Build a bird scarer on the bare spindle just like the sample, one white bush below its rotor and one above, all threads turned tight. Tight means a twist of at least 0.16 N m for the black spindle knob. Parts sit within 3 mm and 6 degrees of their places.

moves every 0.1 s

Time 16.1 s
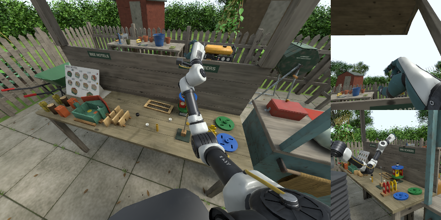C543 R532543423470516594551419530028t515517624i515577626m506543574r490540566l479539560e543606310

R481507513490488540500
R481507511491489536500
R481507509491490531500
R482505507492492527500
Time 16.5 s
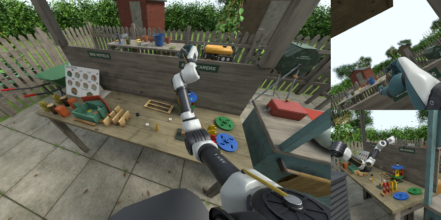C543 R524546428450509586575454548028t515517624i515577626m506543574r490540566l479539560e535603311

R483504505493493522500
R486503504494495518500
R489502502495496514500
R492500501497497510500
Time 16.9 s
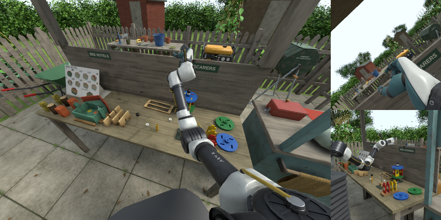C543 R519548429443503582580476556028t515517624i515577626m506543574r490540566l479539560e531601312

R495499500
hold
R499498498499500500500
hold
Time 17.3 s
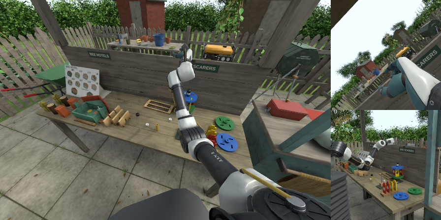C543 R519548430442502582580479557028t515517624i515577626m506543574r490540566l479539560e530601312

R499498498500500500500
R499499498
R499510496498500498500
R498523492494500496500
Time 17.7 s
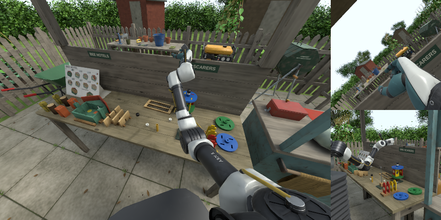C543 R519551429442505582579479557028t515517624i515577626m506543574r490540566l479539560e530601312

R496539488490500495500
R495548485487500494500
R495554484486500492500
R495555484486500492500
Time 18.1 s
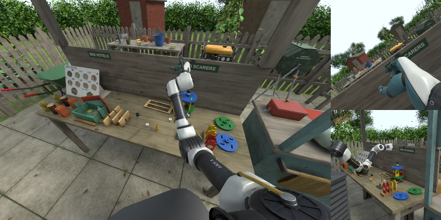C543 R517570424444523579578482560028t515517624i515577626m506543574r490540566l479539560e530609306

R495555485486499492500
R495556485485499492500
R495555485485499492500
R494556485485500492500
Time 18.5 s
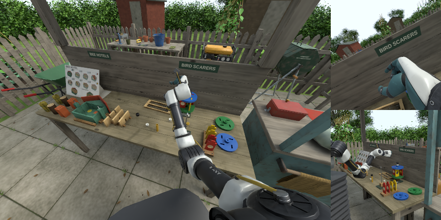C543 R516592419446543573575486564028t515517624i515577626m506543574r490540566l479539560e530616299

R494554485485500492500
R494555485485500492500
R495555485485499492500
R495556486485499492500
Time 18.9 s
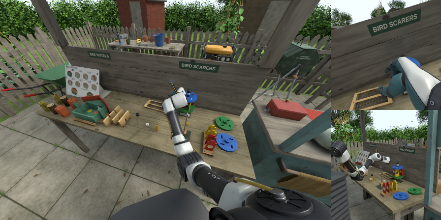C543 R514615413451561562574491567028t515517624i515577626m506543574r490540566l479539560e528620293

R495555486485500492500
R495556486485500492500
R494556485486500492500
R494554486486499492500
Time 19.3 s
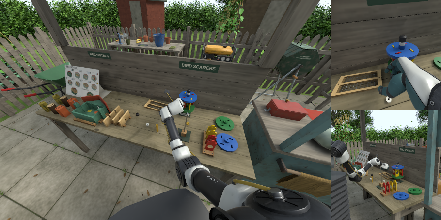C543 R513637407459577549573496568028t515517624i515577626m506543574r490540566l479539560e526622290

R494554486486499493500
R496550488488500493500
R497541491491500495500
R497528494495500497500
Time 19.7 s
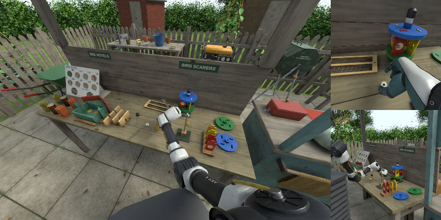C543 R512656403465586537572500569028t515517624i515577626m506543574r490540566l479539560e525622289

R498514497
R499507498
R500502499
hold
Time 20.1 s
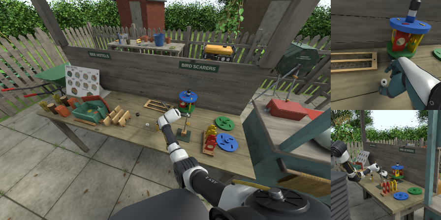C543 R512659403465587536572500569028t515517624i515577626m506543574r490540566l479539560e525622289

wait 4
R500498499
hold
hold
R500498498
hold
Rt501504500i500496500
R500506499t501505500i500495500
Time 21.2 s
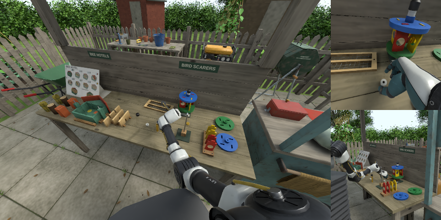C543 R512659403465586536572500569026t515519624i515575626m506543574r490540566l479539560e525622289

R500516499t500505500i500494500
R500523499t500504500i500494500
R500523499t500504500i500494500
R500515499t500504500i500494500
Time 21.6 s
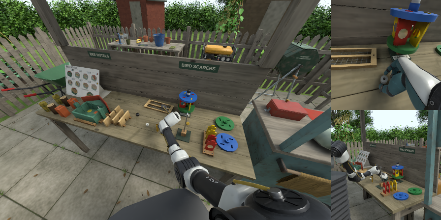C543 R512668403465587536572500569017t515524624i515568626m506543574r490540566l479539560e525622289

R500506499500500499500t500504500i500494500
R500500499t500505500i500494500
Rt499505500i500493500
Rt499505500i500493500
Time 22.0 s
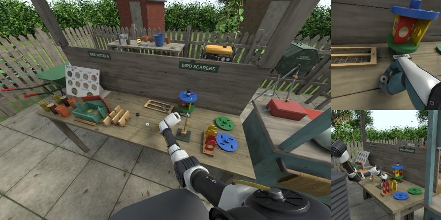C543 R512669403466587536572500569011t516527625i515562626m506543574r490540566l479539560e525622289

Rt499503499i500496499
Rt500509498i501492497m500500498r500500498l500500498
Rt500514496i502487495m500500497r500500497l501500497
Rt500517495i502486495r500500497
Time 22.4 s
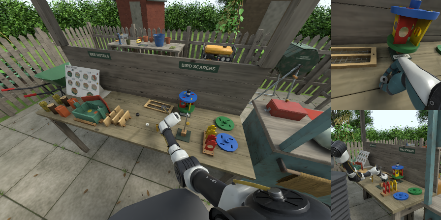C543 R512669403466587536572500569009t516527625i516560626m506544572r490540564l479539558e525622289

Rt500518495i502486495m500500497r500500497l501501497
Rt500516495m500500497r500500497
Rt500516496m500500497r500500497l500500498
Rm500500497r500500497l500500498
R500497498
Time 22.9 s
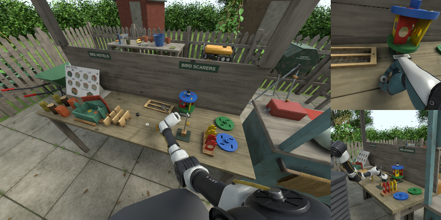C543 R512669403466587536572500569009t516528625i516560626m506544568r490540560l479540554e525622289

R500488498m500500497r500501497l500501498
R500475497t500514496i502487496m500500497l500501498
R500459493500499500500t501510498i501492498m500500497l500501498
R500450486500498500500t502508498i501493498m500500497r499501499
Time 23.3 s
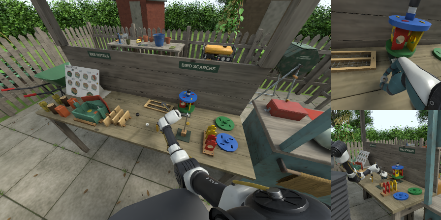C543 R513659401466587536572500569009t515528625i515561626m506544565r491541557l479541552e525623288

R501445481500498500500t502509498m500500499r499502499
R501443478500497500500t502510498i502490497
R502443478500497500500t501512497i502488496m500501500
R504443478500497500500t501513497i502487496m500501499l500501500
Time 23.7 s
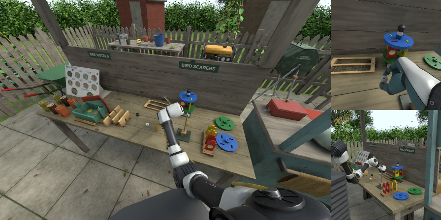C543 R514638394464587535570500572009t515528625i516561626m506545564r490543557l478541551e524625284

R509444477500496500500t501515496i502486495r500501499
R514447476500495500500t502516496i503485495
R525455476500494500500i502485495l500500499
R537463476499493500500
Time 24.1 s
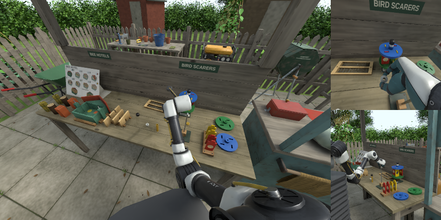C543 R521620385462587533565500576009t515529625i516561626m506545563r490543556l478542551e527625285

R543471473499491500500
R541472468500489500500
R528473462500487500500
R515472459500485500500
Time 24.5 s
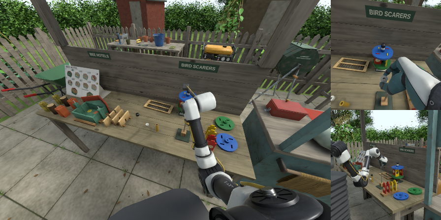C543 R534610373458587527553500585009t516529625i515561626m506545563r490543556l478542551e550627285

R505483467500488500500
R501497479499492500500
R499506491499497500500
R499505498t502511497i502488496
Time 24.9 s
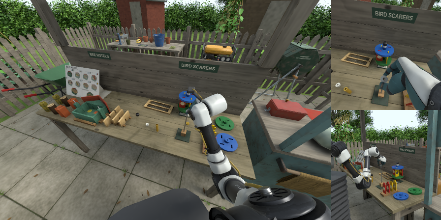C543 R535609366456587522545500589009t516529625i515561626m506545563r490543556l478542551e563626281

R499502501t501507498i501492498
Rm500500501r500499501l501500501
Rt501508498m500499501
Rl501499502
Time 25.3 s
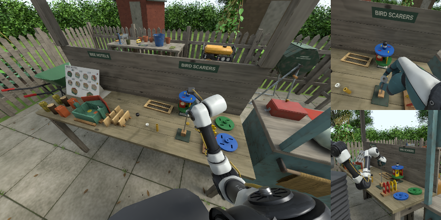C543 R535609366456587522545500589009t516528624i515561626m506544564r490542557l479541552e563627281

hold
hold
hold
R498499499
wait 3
R499500501
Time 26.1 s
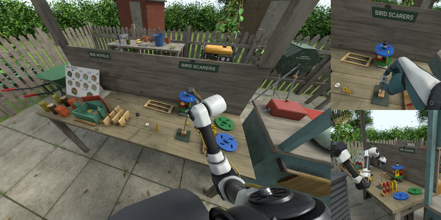C543 R535609366456587522545500589009t516528624i515561626m506544564r490542557l479541552e563627281

R499502502
R498504501
R498504500
R498503499
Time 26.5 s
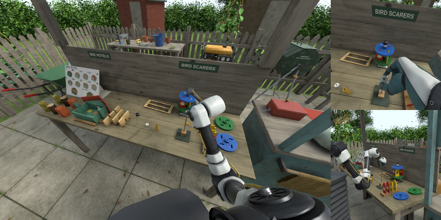C543 R535611366456587522545500589009t516528624i515561626m506544564r490542557l479541552e562627280

R499501499
R499500499
hold
hold
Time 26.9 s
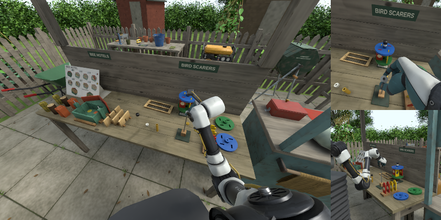C543 R535612367456587522545500589009t516528624i515561626m506544564r490542557l479541552e563627279

R499512499
R499526499
R499538499
R499540499
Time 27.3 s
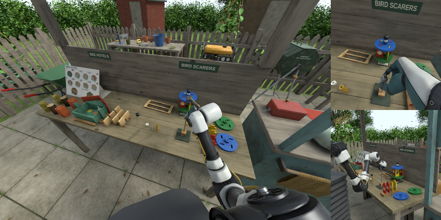C543 R535622367456587522545500589009t516528624i515561626m506544564r490542557l479541552e563630274

R499541499
R499541499
R499541500
R499542500
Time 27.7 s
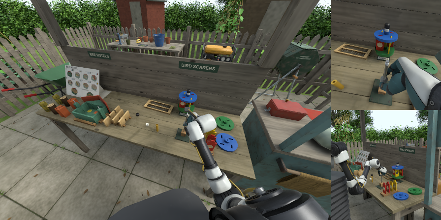C543 R535638367456587522545500590009t516528624i515561626m506544564r490542557l479541552e562633264

R499542499
R499540499
R499533499
R499524500
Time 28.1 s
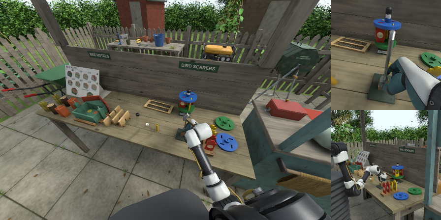C543 R535653367456587522545500590009t516528624i515561626m506544564r490542557l479541552e560634258

R499514500
R499507500
hold
hold
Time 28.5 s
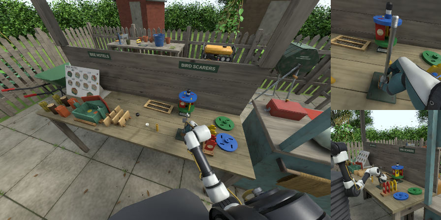C543 R535656367456587522545500589009t516528624i515561626m506544564r490542557l479541552e560635257

Rt501505499i501494498m500500501r500500501
R499498499t500502500i500498500r500500501
Rt500499500i500501500m500500499r500500499
R501496499t500497500i500503500m500500499r500500499
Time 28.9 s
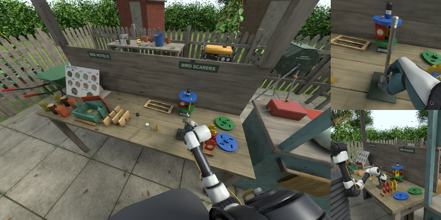C543 R535656367456587522545500589011t516527625i515563626m507544564r490542557l479541553e560635257

R505487497t500495500i499505500
R512476495t500484500i500519499m500500502r500498503l500499502
R521471499500502500500t500487500m500499507r500497504l500499503
R529471506500505500500t499492500i500511499r500499506
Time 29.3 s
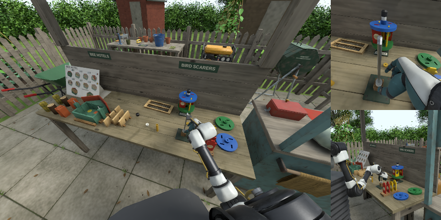C543 R541648366456587523546500589033t516513625i515580626m507543568r490540561l478540555e567633258

R538475516500509500500m500500506r500500504
R544478523500512500500m500500504r500501503l500500502
R550484527500512500500m500500503r500500502
R553489526500511500500r500500502
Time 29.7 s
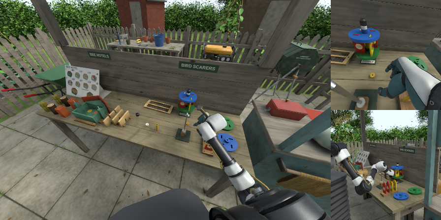C543 R558641375459587529558501581034t515513625i515581625m507543573r490540565l478540557e583625265

R555496521500509500500l500500502
R557501518501507499500r500500501
R557507515501506499500
R557510515500505500500l501500501
